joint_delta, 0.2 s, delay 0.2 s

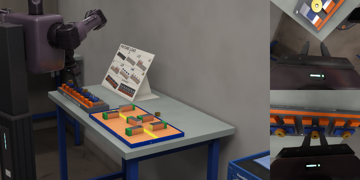R joints 102 -19 -116 88 -68 -3 -154, 393 132 65, 29 -4 -96, 14 99 0, 29. L joints 111 74 -124 116 -75 -1 -122, 391 346 90, 0 0 -100, -95 -30 0, 39. Torso joints 789. Base. Camera -1131 -1803 744, 69 66 -28, 69 -72 0

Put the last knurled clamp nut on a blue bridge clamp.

R506502505503497504501512 L500500500501500500501500 B500500500
